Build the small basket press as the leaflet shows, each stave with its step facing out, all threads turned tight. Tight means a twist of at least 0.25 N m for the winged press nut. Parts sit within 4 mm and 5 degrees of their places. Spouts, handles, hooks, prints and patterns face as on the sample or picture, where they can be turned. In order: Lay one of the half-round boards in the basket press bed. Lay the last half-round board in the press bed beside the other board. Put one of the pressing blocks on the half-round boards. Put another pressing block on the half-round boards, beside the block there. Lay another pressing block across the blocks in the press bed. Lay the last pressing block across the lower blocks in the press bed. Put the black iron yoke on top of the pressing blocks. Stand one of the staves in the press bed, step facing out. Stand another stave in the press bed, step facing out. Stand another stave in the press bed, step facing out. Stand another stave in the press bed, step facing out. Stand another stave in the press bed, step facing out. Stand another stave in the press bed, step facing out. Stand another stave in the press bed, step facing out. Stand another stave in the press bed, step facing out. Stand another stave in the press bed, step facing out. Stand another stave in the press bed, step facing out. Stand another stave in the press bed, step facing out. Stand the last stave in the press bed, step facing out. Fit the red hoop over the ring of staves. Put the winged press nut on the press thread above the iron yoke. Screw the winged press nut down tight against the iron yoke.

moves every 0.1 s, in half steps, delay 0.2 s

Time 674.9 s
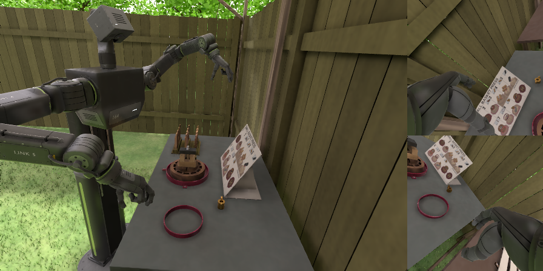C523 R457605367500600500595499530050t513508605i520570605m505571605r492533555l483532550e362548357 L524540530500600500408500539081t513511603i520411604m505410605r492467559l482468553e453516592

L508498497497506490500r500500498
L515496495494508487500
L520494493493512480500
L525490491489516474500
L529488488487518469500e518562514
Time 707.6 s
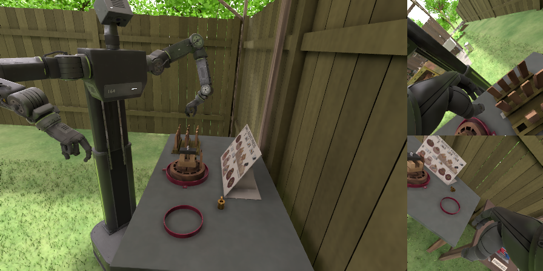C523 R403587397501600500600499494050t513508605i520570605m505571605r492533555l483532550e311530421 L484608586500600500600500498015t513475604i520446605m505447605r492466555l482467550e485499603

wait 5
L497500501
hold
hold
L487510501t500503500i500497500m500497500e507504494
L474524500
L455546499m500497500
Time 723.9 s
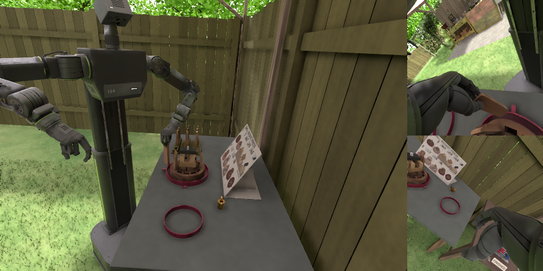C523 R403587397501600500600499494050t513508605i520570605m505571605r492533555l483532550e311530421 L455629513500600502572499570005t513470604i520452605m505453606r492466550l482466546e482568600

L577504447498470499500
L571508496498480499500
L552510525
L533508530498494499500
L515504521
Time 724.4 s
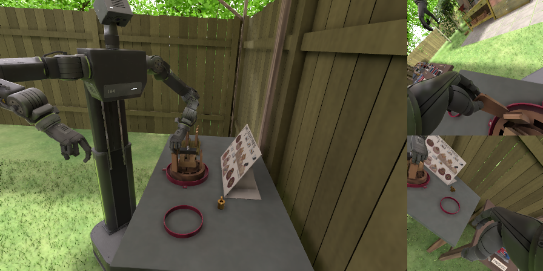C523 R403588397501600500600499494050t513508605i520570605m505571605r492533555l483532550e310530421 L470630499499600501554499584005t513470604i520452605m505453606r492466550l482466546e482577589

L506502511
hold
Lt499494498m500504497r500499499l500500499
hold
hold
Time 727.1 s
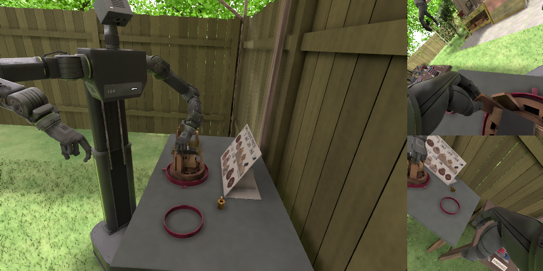C523 R403587397501600500600499494050t513508605i520570605m505571605r492533555l483532550e311530421 L475635504496600500558502581005t513470604i520452605m506453605r492465549l482466545e482574593

L499510504
L499518504498498499500
L499524504t501494498m499504499
L499524504496498500500
L500520504
L500516504
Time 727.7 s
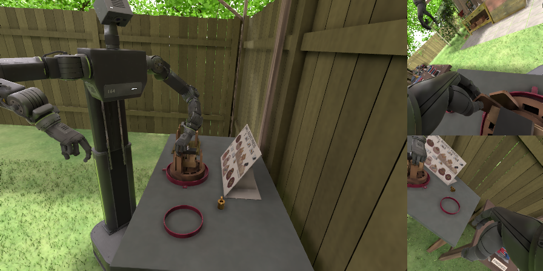C523 R403587397501600500600499494050t513508605i520570605m505571605r492533555l483532550e311530421 L474638504497600499557503582005t513470604i520452605m506453605r492465549l482466545e481575593

L499508502
hold
hold
Lt500497499i500501499m500502499
L500500500t500499500i500500501m500501500
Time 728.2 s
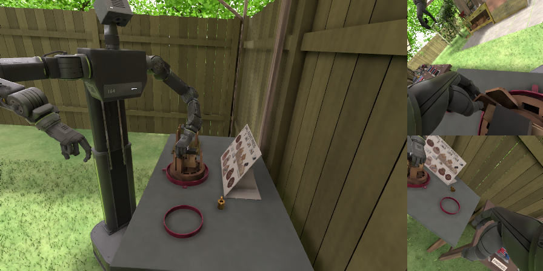C523 R403587397501600500600499494050t513508605i520570605m505571605r492533555l483532550e311530421 L474641504496600498557504582005t513470604i520452605m505453605r492465549l482466545e480576593

L498500499t500501500i500499500m500499500
L498498499t500502500i500498500m500498500
L497488501t500502500i500497500m500497500
L497478501t500499500i500501500m500501500
L499464502t500504500i500495500m500494500r500500501l500500501
L498454506500502500500t500505500i500495500m500493500r500502503l500501502
L496442526500508500500i500494500l501502503
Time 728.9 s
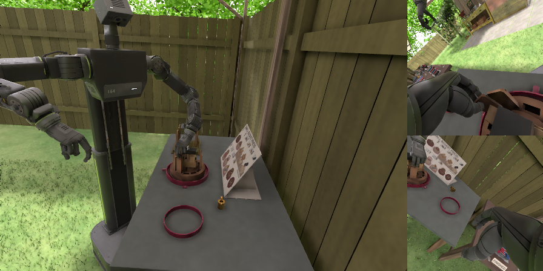C523 R403587397501600500600499494050t513508605i520570605m505571605r492533555l483532550e311530421 L474639504496600498557504582009t513472604i520449606m505451605r492465549l482466545e481576593

L493438551500514500500r500502503
L487450585500524500500r500500502l501501502
L483468612503532499500t500501500r500500502
L479486627503536499500l500500501
L480496632503538499500r500500501
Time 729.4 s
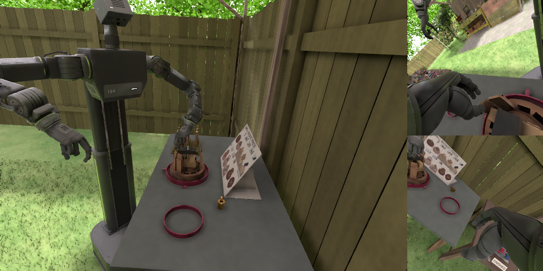C523 R403588397501600500600499494050t513508605i520570605m505571605r492533555l483532550e311530421 L473628511497600498563504577020t513477604i520444605m505444605r492467553l483468548e484565600

L480504632500538500500r500500501l500500501
L481510633502540501500
L481514633502540501500
L481514633501538498500l500499501
L481516633501538498500
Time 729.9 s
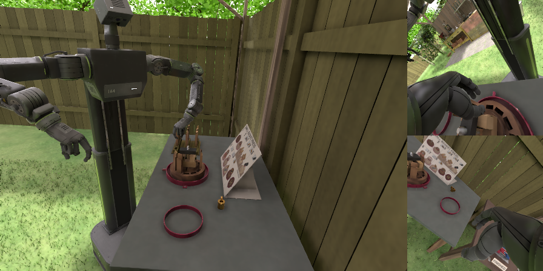C523 R403587397501600500600499494050t513508605i520570605m505571605r492533555l483532550e311530421 L469627540498600499582502557021t513477604i520444605m505444605r492467555l482468549e486539610

L481516634501538498500
L481516634503538499500
L481516634501538498500
L481516634501540498500
L480516630501538498500
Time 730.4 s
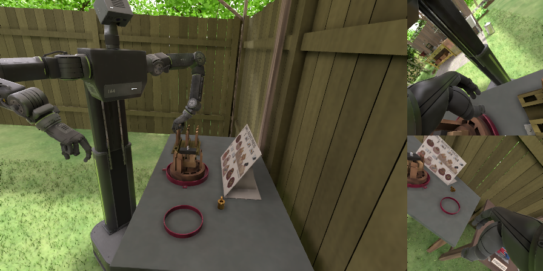C523 R403587397501600500600499494050t513508605i520570605m505571605r492533555l483532550e311530421 L465630568499600500595501531021t513477604i520444605m505444605r492467555l482467550e489522608

L483514618503534499500
L484510604503530499500
L488508577501524498500
L492506553500516500500
L495504528
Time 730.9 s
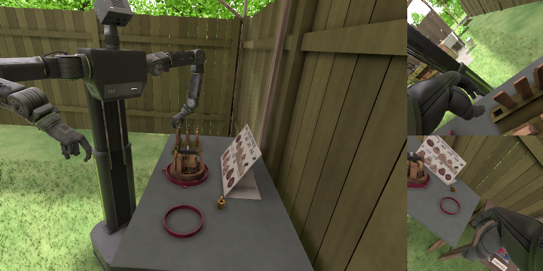C523 R403587397501600500600499494050t513508605i520570605m505571605r492533555l483532550e311530421 L461634595500600500600500504021t513477604i520444605m505444605r492467555l482467550e488518607

hold
hold
hold
hold
hold
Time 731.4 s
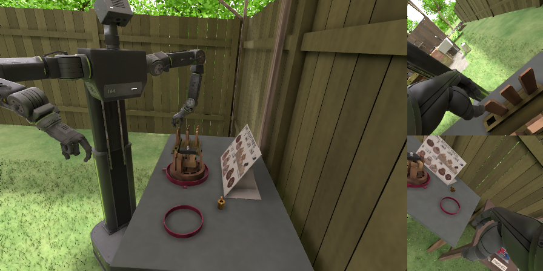C523 R403587397501600500600499494050t513508605i520570605m505571605r492533555l483532550e311530421 L460634602500600500600500497021t513477604i520444605m505444605r492467555l482467550e488518608

hold
hold
L498500499
hold
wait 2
L497514503t500498500i500503500m500503500
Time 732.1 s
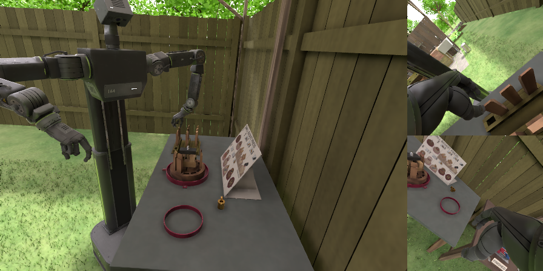C523 R403587397501600500600499494050t513508605i520570605m505571605r492533555l483532550e311530421 L460635601500600500600500497021t513477604i520444605m505444605r492467555l482467550e488518608

L497528503t500497499i500502499m500502499
L499540504t500494499i500503499m500503499r500499498l500500498
L499542504t500496500i500504500m500504500r499500500l500501500
L499538502501502498500l500500501
L497530501t500498501i500503501m500504501l500500501
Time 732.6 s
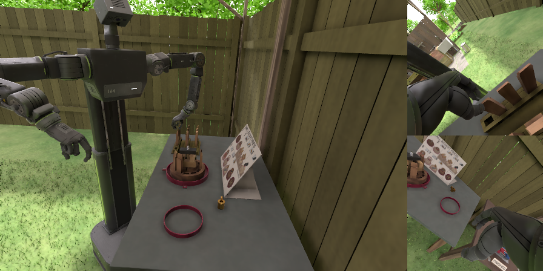C523 R403587397501600500600499494050t513508605i520570605m505571605r492533555l483532550e311530421 L460640602500600500600500497014t513474604i520447605m505447605r492466554l482467549e488522609

L497518501t500497500i500505500m500505500
Lt500496500i500505500m500505500
Lt500496500i500506500m500506500
Lt500499500i500503500m500501500
Lt500495498i499503498m500502498l500500499
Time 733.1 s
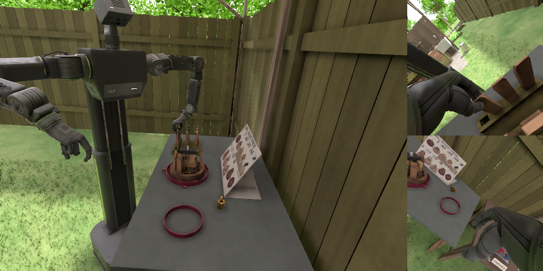C523 R403587397501600500600499494050t513508605i520570605m505571605r492533555l483532550e311530421 L460645602500600501600500496006t513471605i520452606m505453606r491467555l482467550e486529611

Lt500493497i499502498r500500498l501500498
Lt501491497i499504498m500504498
L500498500t501492498i499504499r500500497l501500498
L500486500m500505499l500500498
L498470499
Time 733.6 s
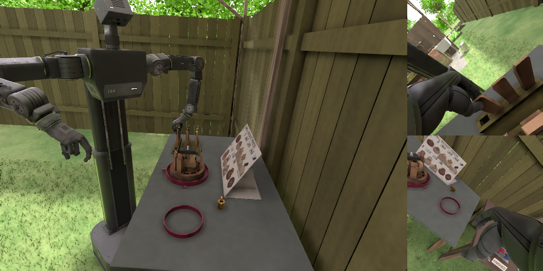C523 R403587397501600500600500494050t513508605i520570605m505571605r492533555l483532550e311530421 L460645602500600501600500496004t513470604i520453605m505453605r491467553l482467548e486529611

L498452495500498500500r500499498l500500498
L496442483500492500500
L494450450500482500500
L489466414499470502500
L487480387497460501500
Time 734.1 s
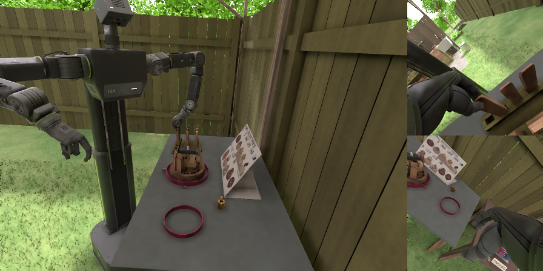C523 R403587397500600500600500494050t513508605i520570605m505571605r492533555l483532550e311530421 L460636600501600501600499499004t513471605i520454606m506454606r491466551l482467546e488521609

L487486376498456499500r500499499l500499499
L487490372498454499500
L487490372497454501500
L487490370497454501500
L487490372497454501500
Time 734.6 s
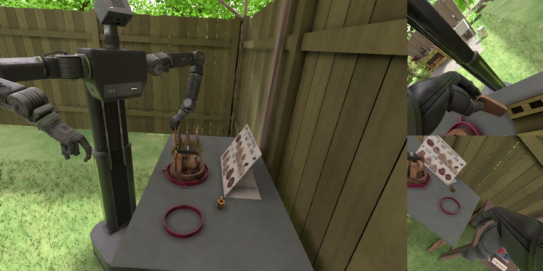C523 R403587397500600500600500494050t513508605i520570605m505571605r492533555l483532550e311530421 L458632575500600501596499529004t513471605i520454606m506454606r491465550l482466545e488521608

L486490369498454499500
L486490369498454499500
L487490370498454499500
L489492371498454499500e466624504
L490494369498454499500
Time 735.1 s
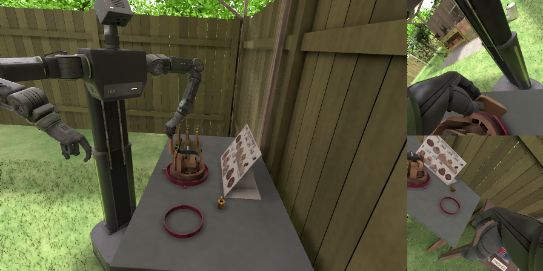C523 R403587397501600500600499494050t513508605i520570605m505571605r492533555l483532550e311530421 L455630546500600501580500560004t513471605i520454606m506454606r491465550l482466545e487534610

L494496370498454499500
L504496370498452499500
L516496373498452499500
L536498379498452499500
L554498386498454499500
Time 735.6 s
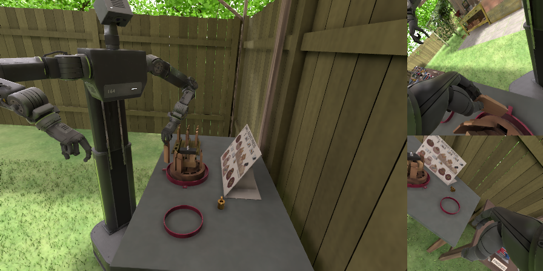C523 R403587397501600500600499494050t513508605i520570605m505571605r492533555l483532550e311530421 L454629517499600501555500583004t513471605i520454606m506454606r491465550l482466545e478564607

L575500399498454499500
L592498416498454499500
L604500438499454497500
L609500464499454497500
L587504503498466499500
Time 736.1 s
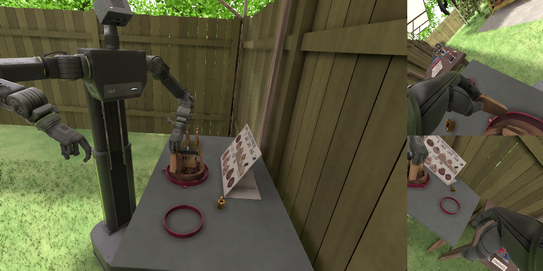C523 R403588397501600500600499494050t513508605i520570605m505571605r492533555l483532550e311530421 L469629494499600500523500597004t513471605i520454606m506454606r491465550l482466545e474583592

L557510536498478499500
L528510548
L512508541
L503504525501498498500
L500502511
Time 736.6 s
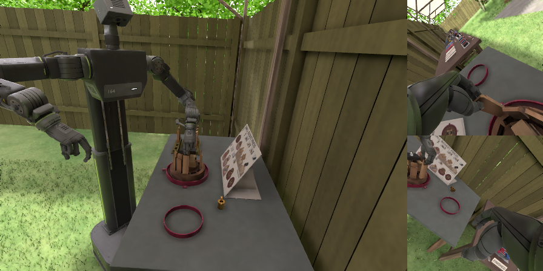C523 R403587397501600500600499494050t513508605i520570605m505571605r492533555l483532550e310530421 L484630497499600499503501600004t513471605i520454606m506454606r491465550l482466545e475582593

hold
hold
hold
hold
hold
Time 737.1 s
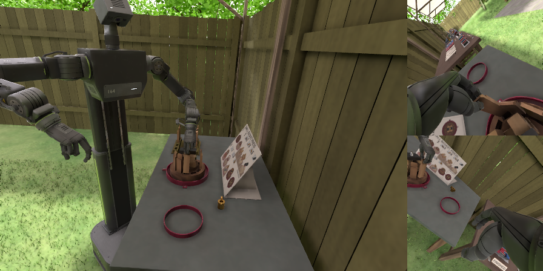C523 R403588397501600500600499494050t513508605i520570605m505571605r492533555l483532550e311530421 L484631498500600500502500600004t513471605i520454606m506454606r491465550l482466545e474580595

hold
L500500504t502492498i500503499m499505497
hold
hold
hold
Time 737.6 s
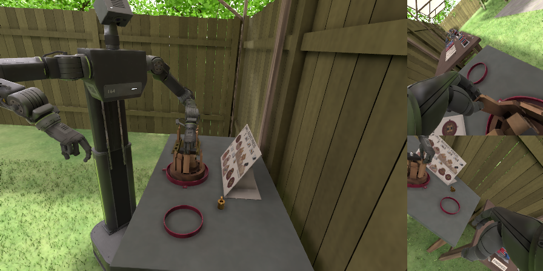C523 R403587397501600500600499494050t513508605i520570605m505571605r492533555l483532550e311530421 L484631499500600500502500600004t513471605i520453606m505454606r491465550l482466545e474580595

L498500506499504502500
L499502508499506502500t500492498m500503499
L498506510501510503500
L498506510501510503500
L497506512501510503500
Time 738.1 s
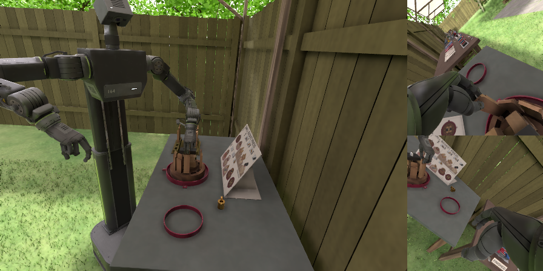C523 R403587397501600500600499494050t513508605i520570605m505571605r492533555l483532550e311530421 L484631500499600500505500600004t514471605i521453606m505454606r491465550l482466545e475580595

L500506511499508502500
L499508508499506502500
L498510506
L499512504
L499512502
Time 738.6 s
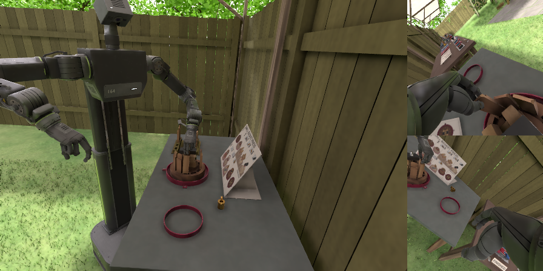C523 R403587397501600500600499494050t513508605i520570605m505571605r492533555l483532550e311530421 L484633501497600500511500599004t514470605i521453606m505454606r491465550l482466545e476578596

L499508502
hold
hold
hold
L499498502
L499492502
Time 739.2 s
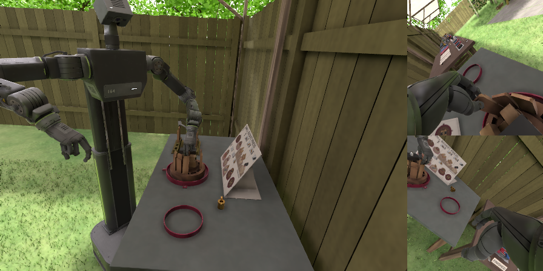C523 R403587397501600500600499494050t513508605i520570605m505571605r492533555l483532550e311530421 L484635501497600500511500599004t514470605i521453606m505454606r491465550l482466545e476578596

L499488502e497502501
L499488502
L499492502
hold
hold
L499498502
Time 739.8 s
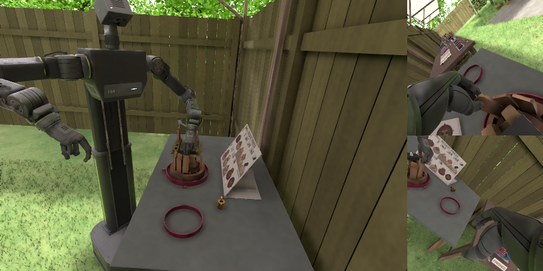C523 R403587397501600500600499494050t513508605i520570605m505571605r492533555l483532550e311530421 L484633501497600500511500599004t514470605i521453606m505454606r491465550l482466545e475579596

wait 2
L497500503497498492500
L496502505494494489500
L496506505
L499508504498498495500
L499512502499500497500
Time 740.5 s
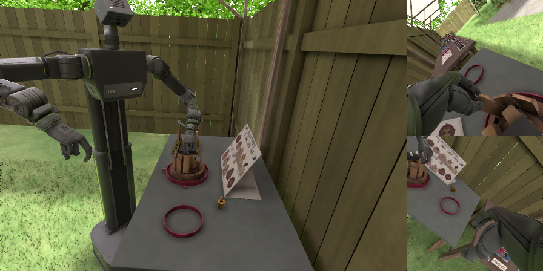C523 R403587397501600500600499494050t513508605i520570605m505571605r492533555l483532550e311530421 L484633501501600499510501599004t514470605i521453606m505454606r491465550l482466545e474579597

L499512502
L499508502
hold
hold
hold
